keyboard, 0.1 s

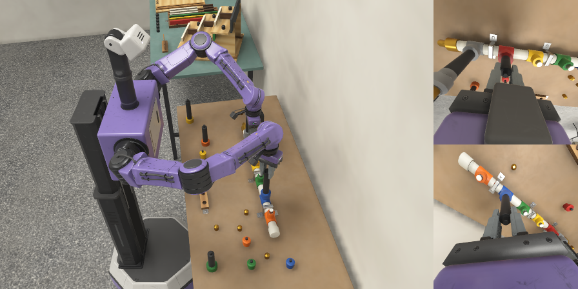R 149 1145 1034, 0 100 0, -83 0 55, 24. L 112 1200 1317, 0 100 0, 9 0 -100, 23. Base. Camera 2146, -3 69 72, 100 4 0

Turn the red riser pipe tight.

R> q1 z15 L> e11 x23
